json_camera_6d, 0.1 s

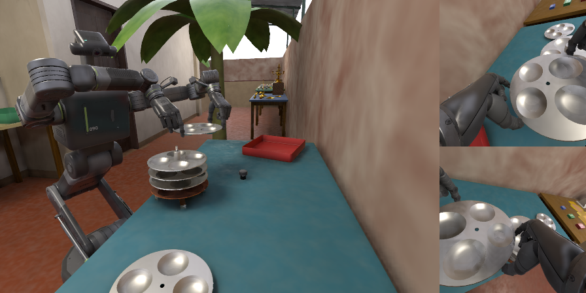R -163 -56 885, 19 89 41, 61 22 -76, 49, tips 12 3 124, 14 91 125, 6 44 73, -10 40 65, -22 39 58. L -16 -93 992, -13 98 17, -61 -21 76, 54, tips 11 -1 124, 13 -97 125, 6 -44 72, -10 -41 65, -22 -39 58. Base. Camera 407, -3 -95 -30
{"right": {"position": [-0.163, -0.056, 0.885], "rotation": [0.770, -0.396, 0.501, 0.608, 0.216, -0.764], "gripper": 0.049, "thumb": [0.012, 0.003, 0.124], "index": [0.014, 0.091, 0.125], "middle": [0.006, 0.044, 0.073], "ring": [-0.010, 0.040, 0.065], "little": [-0.022, 0.039, 0.058]}, "left": {"position": [-0.016, -0.093, 0.992], "rotation": [-0.778, 0.005, -0.628, -0.614, -0.213, 0.760], "gripper": 0.054, "thumb": [0.011, -0.001, 0.124], "index": [0.013, -0.097, 0.125], "middle": [0.006, -0.044, 0.072], "ring": [-0.010, -0.041, 0.065], "little": [-0.022, -0.039, 0.058]}, "base": [0.000, 0.000, 0.000]}

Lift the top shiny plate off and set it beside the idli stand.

{"right": {"position": [-0.153, -0.023, 0.927], "rotation": [0.780, -0.393, 0.487, 0.594, 0.221, -0.773], "gripper": 0.047, "thumb": [0.016, 0.005, 0.124], "index": [0.015, 0.089, 0.125], "middle": [0.006, 0.043, 0.073], "ring": [-0.010, 0.040, 0.065], "little": [-0.021, 0.039, 0.058]}, "left": {"position": [-0.008, -0.059, 1.028], "rotation": [-0.792, -0.005, -0.610, -0.594, -0.226, 0.772], "gripper": 0.052, "thumb": [0.015, -0.002, 0.124], "index": [0.015, -0.095, 0.126], "middle": [0.006, -0.044, 0.072], "ring": [-0.010, -0.041, 0.065], "little": [-0.021, -0.039, 0.059]}, "base": [0.000, 0.000, 0.000]}
